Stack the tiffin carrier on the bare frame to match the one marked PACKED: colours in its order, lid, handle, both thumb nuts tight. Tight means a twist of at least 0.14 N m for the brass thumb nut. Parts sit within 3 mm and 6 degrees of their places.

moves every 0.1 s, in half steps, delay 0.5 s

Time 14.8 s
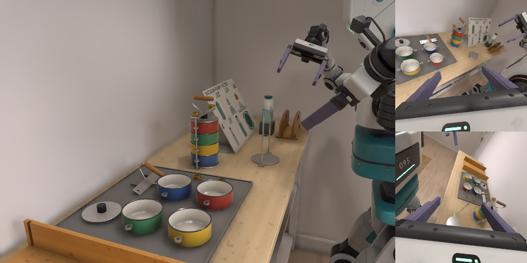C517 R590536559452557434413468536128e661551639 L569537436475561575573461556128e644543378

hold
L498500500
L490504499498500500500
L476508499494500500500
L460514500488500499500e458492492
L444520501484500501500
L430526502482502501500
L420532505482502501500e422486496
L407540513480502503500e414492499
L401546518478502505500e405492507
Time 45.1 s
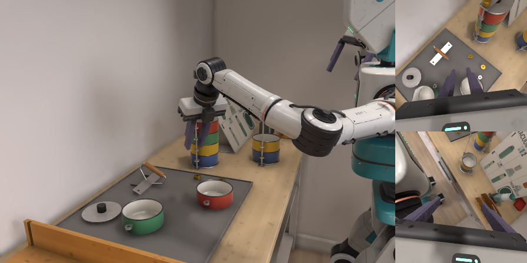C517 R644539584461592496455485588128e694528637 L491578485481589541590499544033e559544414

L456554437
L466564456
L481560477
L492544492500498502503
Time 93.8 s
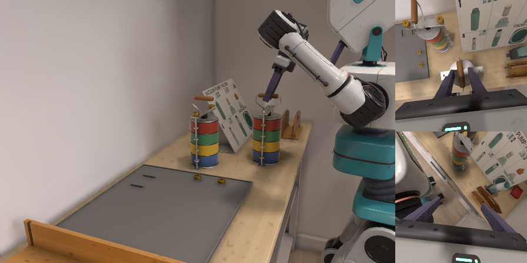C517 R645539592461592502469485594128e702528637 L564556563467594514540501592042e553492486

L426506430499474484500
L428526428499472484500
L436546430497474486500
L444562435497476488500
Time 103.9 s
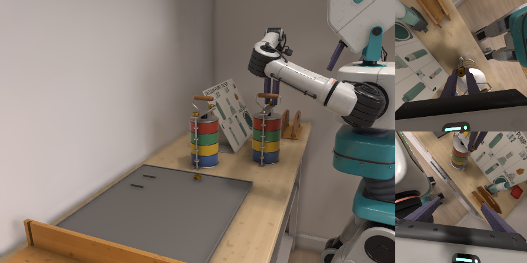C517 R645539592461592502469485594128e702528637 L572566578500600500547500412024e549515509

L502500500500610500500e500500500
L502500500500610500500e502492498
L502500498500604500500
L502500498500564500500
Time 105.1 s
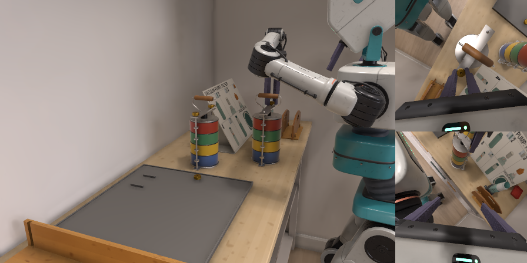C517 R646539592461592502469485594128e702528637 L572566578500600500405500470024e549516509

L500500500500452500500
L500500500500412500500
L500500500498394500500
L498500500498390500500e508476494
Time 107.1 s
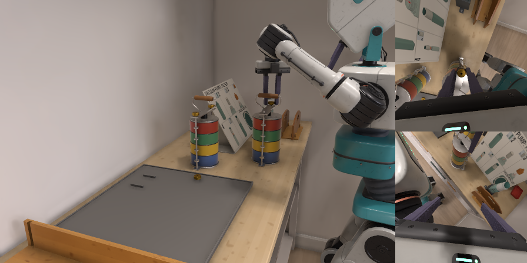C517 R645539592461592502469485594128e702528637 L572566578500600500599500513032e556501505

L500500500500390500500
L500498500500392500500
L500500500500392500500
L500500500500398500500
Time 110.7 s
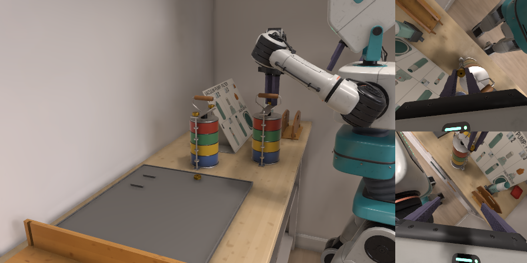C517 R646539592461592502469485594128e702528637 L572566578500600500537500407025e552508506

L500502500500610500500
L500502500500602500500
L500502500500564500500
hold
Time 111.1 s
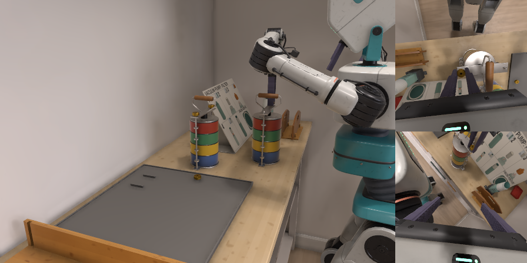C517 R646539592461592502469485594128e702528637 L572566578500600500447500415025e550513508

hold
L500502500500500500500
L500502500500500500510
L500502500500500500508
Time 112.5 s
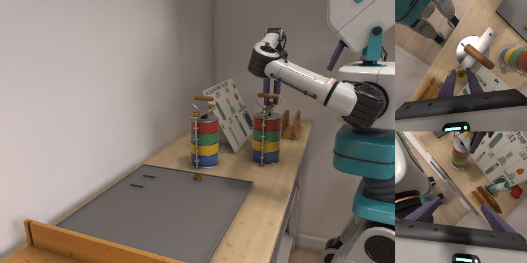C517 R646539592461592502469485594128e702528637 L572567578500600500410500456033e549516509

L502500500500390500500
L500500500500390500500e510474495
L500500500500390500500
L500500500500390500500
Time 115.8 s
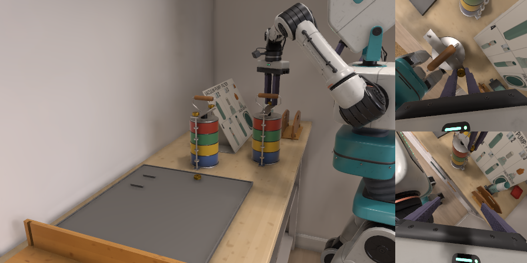C517 R646539592461592502469485594128e702528637 L572566578500600500447500585024e568488504

L500500500500610500500
L500500500500610500500
L500500500500610498500
L500500500500610498500
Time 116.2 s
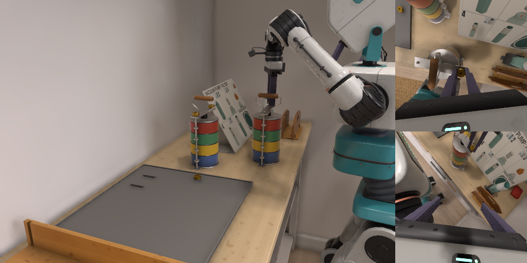C517 R645539592461592502469485594128e702528637 L572566578500600500514500599024e563493504

L500500500500610500500e486520501
L500500500500610500500
L500500500500608498500
L500500500500608498500
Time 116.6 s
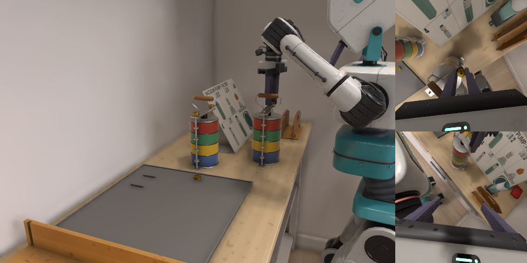C517 R645539592461592502469485594128e702528637 L572566578500600500583500556024e558498504

L500502500500610498500
L500502500500610500500
L500502500500610500500e494516504
L500502500500610500500
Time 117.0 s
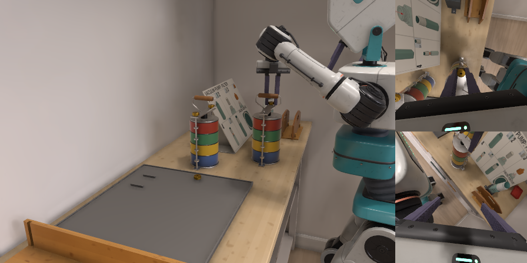C517 R646539592461592502469485594128e702528637 L572566578500600500594500465024e554505506

L500502500500610500500
L500502500500610500500
L500502500500610500500
L500502500500610500500
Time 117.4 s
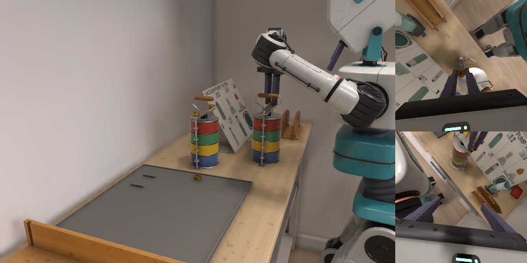C517 R646539592461592502469485594128e702528637 L572566578500600500547500412024e551509506

L500502500500610500500
L500502500500602500500e498510504
L500502500500564500500
hold
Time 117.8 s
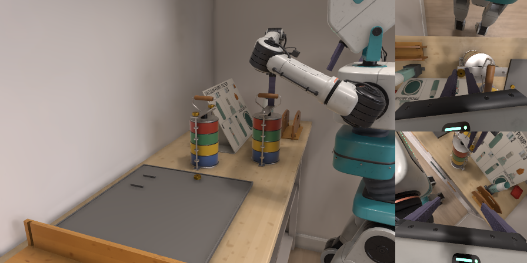C517 R646539592461592502469485594128e702528637 L572566578500600500466500406024e550513507

L500502500500504500500
hold
hold
L500502500500500500510
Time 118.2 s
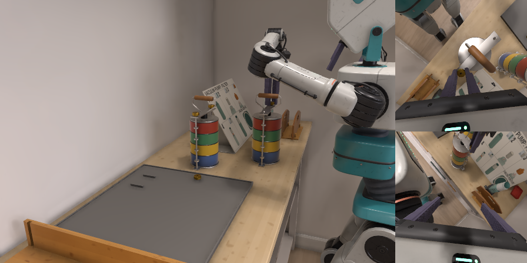C517 R646539592461592502469485594128e702528637 L572566578500600500408500460024e549516509

L500502500500500500509
hold
L500500500
L500498500500490500500
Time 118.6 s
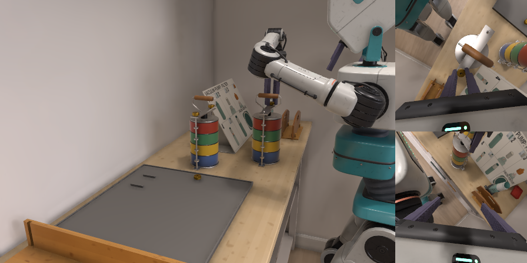C517 R646539592461592502469485594128e702528637 L572566578500600500405500470024e549517509

L500498500500452500500
L500500500500412500500
L500500500500394500500
L500500500500390500500
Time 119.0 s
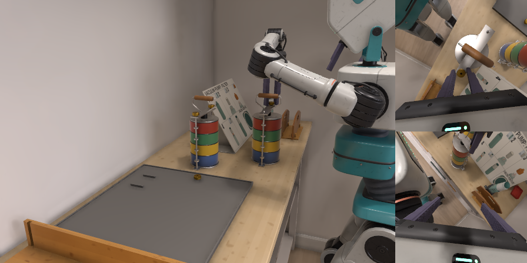C517 R645539592461592502469485594128e702528637 L572567578500600500405500470034e549517509

L500500500500390500500
L500500500500390500500e506478494
L500498500500390500500
L500498500500390500500
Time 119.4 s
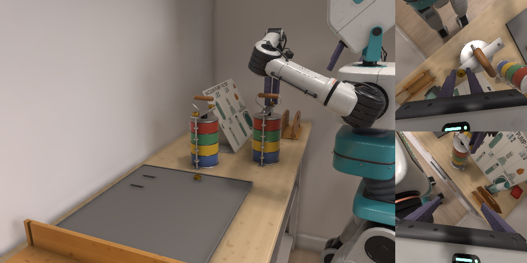C517 R646539592461592502469485594128e702528637 L572567578500600500435500424033e549515508

L500500500500390500500
L500500500500390500500e510476493
L500500502500392500500
L500500500500392500500
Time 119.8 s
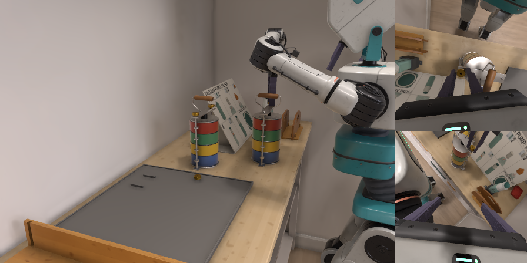C517 R645539592461592502469485594128e702528637 L572566578500600500503500400033e550511507

L500500500500390500500
L500500500502390500500e515472491
L500500500500390500500
L500498500500390500500
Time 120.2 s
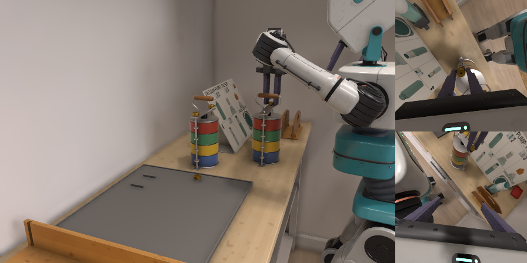C517 R645539592461592502469485594128e702528637 L572566578500600499576500435033e552507506

L500500500500390500500
L500500498500390502500
L500500500500390502500
L502500500500392500500e528472500
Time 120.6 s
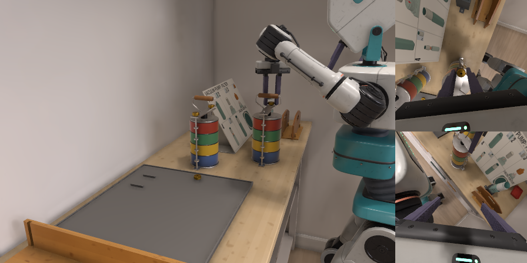C517 R645539592461592502469485594128e702528637 L572567578500600500599500513033e555502505

L500500500500392500500
L500498500500390500500
L500498500500390500500
L500498500500398500500
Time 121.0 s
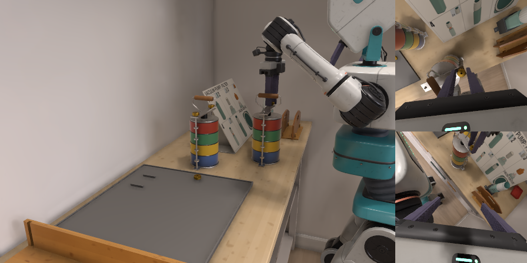C517 R646539592461592502469485594128e702528637 L572566578500600500548500588033e560495504

L500500500500436500500
hold
hold
L500500500500500500467
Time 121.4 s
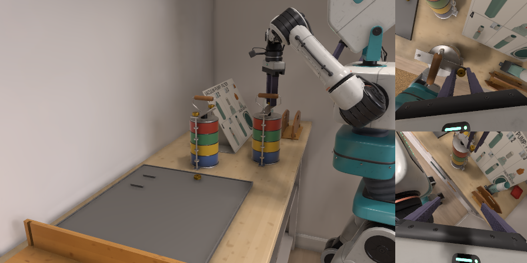C517 R646539592461592502469485594128e702528637 L572566578500600500477500597033e565491504

hold
hold
L500500500
L500500500500508500500
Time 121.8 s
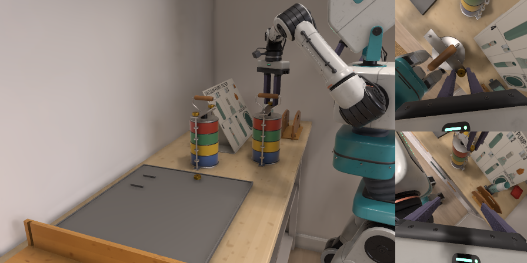C517 R645539592461592502469485594128e702528637 L572566578500600500442500581033e569488504

L500500500500548500500
L500500500500588500500e478516501
L500500500500606498500
L500500500500610498500
L500500500500610500500
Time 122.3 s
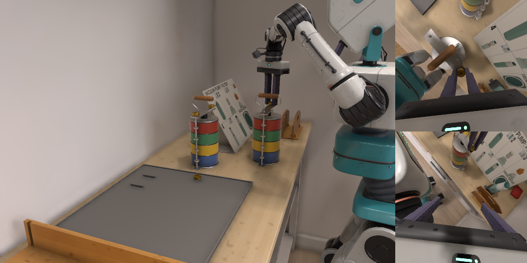C517 R646539592461592502469485594128e702528637 L572566578500600500442500581025e569488504

L500500500500610500500
L500500500500610500500
L500500500500610500500e482522503
L500500500500610498500
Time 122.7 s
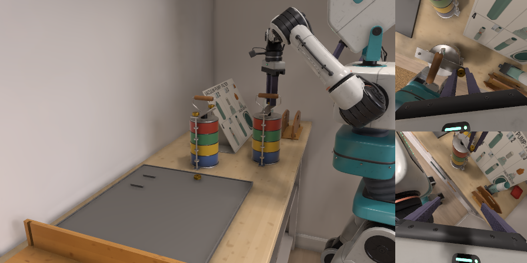C517 R646539592461592502469485594128e702528637 L572566578500600500493500600025e565491504

L500500500500608498500
L500500500500608500500
L500500500500610500500
L500500500500610498500e488520503
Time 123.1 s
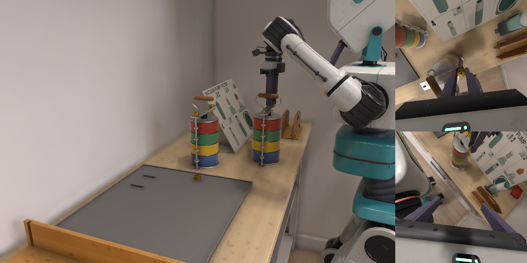C517 R645539592461592502469485594128e702528637 L572566578500600500577500564025e558498504

L500500500500610498500
L500500500500610500500
L500500500500610500500
L500500500500610500500
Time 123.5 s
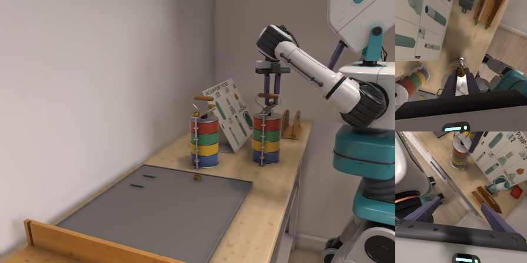C517 R646539592461592502469485594128e702528637 L572566578500600500600500497025e555503505

L500500500500610500500
L500500500500610500500e494516504
L500500500500610500500
L500500500500610500500
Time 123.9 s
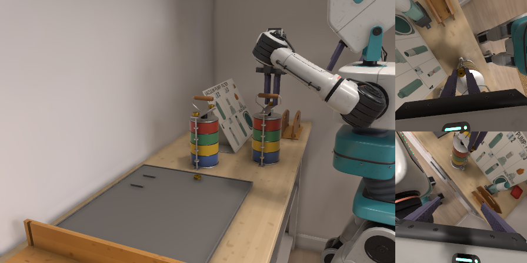C517 R646539592461592502469485594128e702528637 L572566578500600500556500417025e551509507

L500500500500610500500
L500500500500610500500
L500500500500602500500
L500500500500564500500
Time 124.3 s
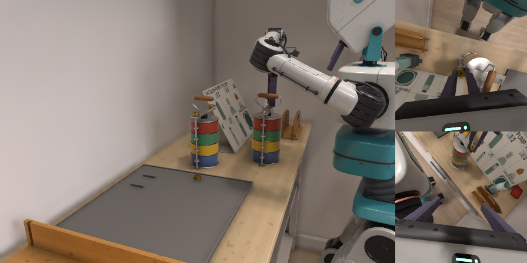C517 R646539592461592502469485594128e702528637 L572566578500600500486500401025e550512507

hold
hold
hold
L500500500500500500510
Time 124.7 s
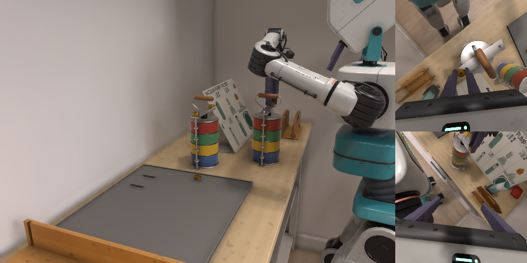C517 R646539592461592502469485594128e702528637 L572566578500600500412500452025e549517509

L500500500500500500508
hold
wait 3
L500500500500476500500e502490498
L500500500500432500500
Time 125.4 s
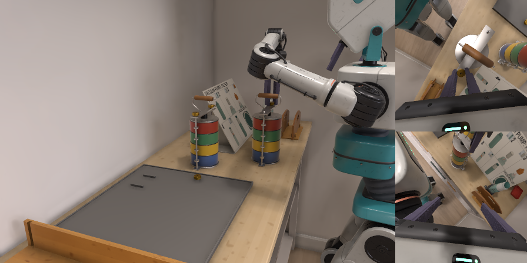C517 R646539592461592502469485594128e702528637 L572566578500600500405500470025e549518509

L498500500500400500500
L500500500500390498500
L500500500500390500500
L500500500500390500500e508478494
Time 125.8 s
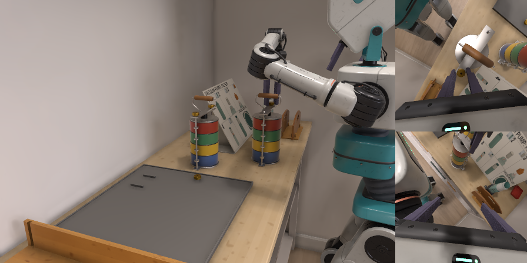C517 R646539592461592502469485594128e702528637 L572567578500600500406500467033e549517509

L500500500500390500500
L500498500500390500500
L500500500500390500500
L500500500500390500500
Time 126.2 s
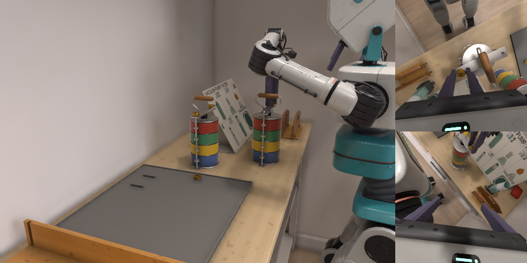C517 R646539592461592502469485594128e702528637 L572567578500600500443500418033e549515508

L500500500500390500500e510474493
L500500500500392500500
L502498500500392500500
L500500500500390500500
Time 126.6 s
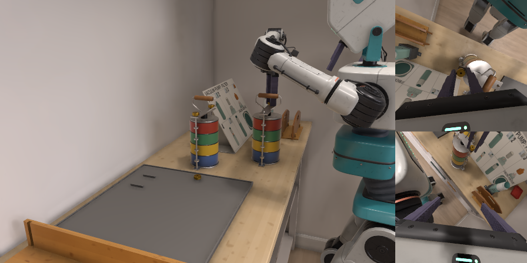C517 R646539592461592502469485594128e702528637 L572566578500600500524500403033e551510507

L500500500500390500500
L500500500500390500500e518472493
L500500500500390500500
L500498500500390500500
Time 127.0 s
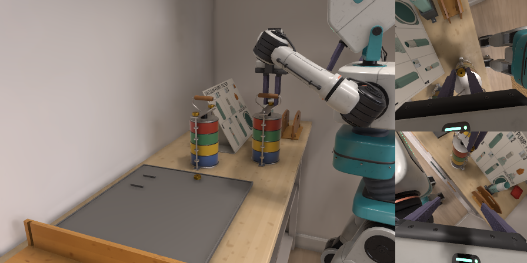C517 R646539592461592502469485594128e702528637 L572567578500600500592500461033e554504506

L500498500500390500500
L500500500500390502500
L502500500500392502500
L500500500500392500500
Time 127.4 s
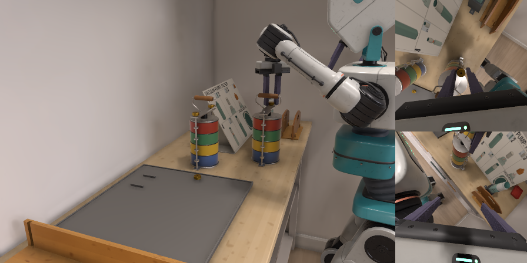C517 R645539592461592502469485594128e702528637 L572566578500600500590500543033e557499504

L500500500500390500500e532474500
L500500500500390500500
L500498500500416500500
L500498500500460500500
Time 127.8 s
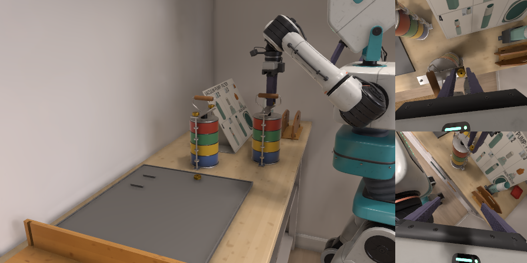C517 R645539592461592502469485594128e702528637 L572566578500600500528500596033e562493504

hold
hold
L500500500500500500467
hold
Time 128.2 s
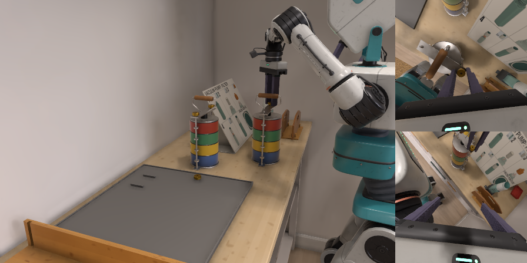C517 R646539592461592502469485594128e702528637 L572566578500600500450500587033e568488504

hold
hold
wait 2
L500500500500524500500
L500502500500566500500
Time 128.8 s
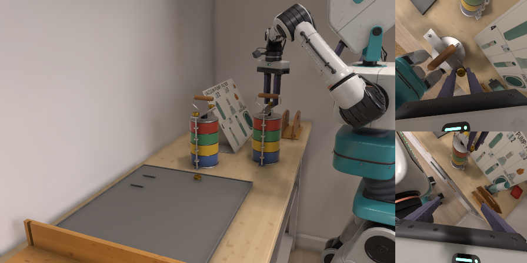C517 R646539592461592502469485594128e702528637 L572566578500600500441500581033e569488504

L500502500500594500500
L500502500500602500500
L500502500500604498500e476522503
L500502500500604498500
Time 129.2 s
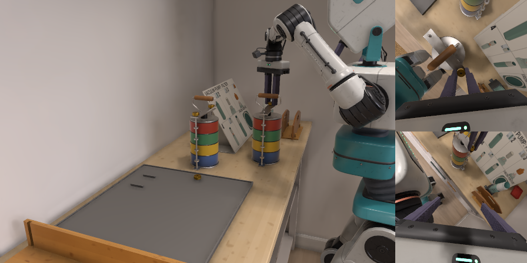C517 R646539592461592502469485594128e702528637 L572566578500600500443500582024e569488504

L500502500500604500500
L500502500500602500500
L500502500500602500500
L500502500500604500500
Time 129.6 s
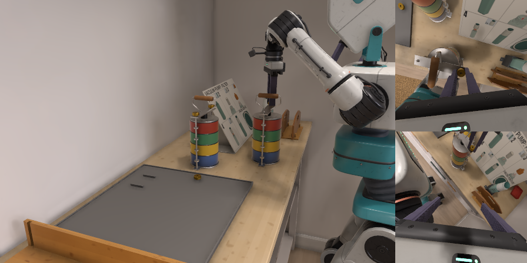C517 R646539592461592502469485594128e702528637 L572566578500600500519500598024e562493504

L500504500500604500500
L500504500500604500500e486520503
L500504500500604500500
L500504500500602500500
